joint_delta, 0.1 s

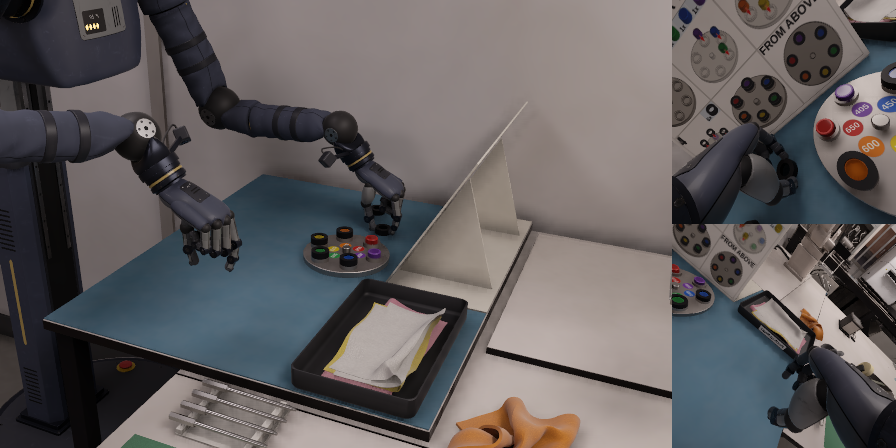R joints 47 59 -78 121 23 -62 69, 469 -215 124, 0 0 -100, 100 9 0, 29, tips 15 17 125, 15 77 125, 6 44 74, -10 40 66, -21 39 59. L joints 16 13 -11 81 7 -59 8, 592 244 15, 0 6 -100, -100 2 0, 16, tips 15 -25 124, 16 -67 126, 6 -45 63, -10 -43 56, -22 -42 51. Torso joints 770. Base. Camera 1059 -1116 670, -35 84 -41, 92 40 2

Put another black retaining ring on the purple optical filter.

R500500500500500500500501t500500500i500500500m500500500r500500500l500500500 L501502501512501488500485t501490498i501511497m500500501r500500500l501500500 B500500500
